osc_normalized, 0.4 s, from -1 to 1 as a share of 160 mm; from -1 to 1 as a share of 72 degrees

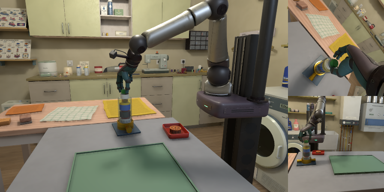R 560 65 1017, -1 0 -100, 46 -89 0, 38, tips 15 20 124, 24 73 125, 7 73 125, -10 39 64, -22 39 58. Base. Camera 549 941 1187, -9 -97 -22, -100 10 0

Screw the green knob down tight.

[-0.003, 0.005, -0.003, 0.008, 0.003, 0.512, 0.21, 0.000, 0.000, 0.000, 0.000, 0.000, 0.000, 0.000, 0.000, 0.000, 0.000, 0.006, 0.010, -0.002, 0.000, 0.007, 0.000, 0.000, 0.000]
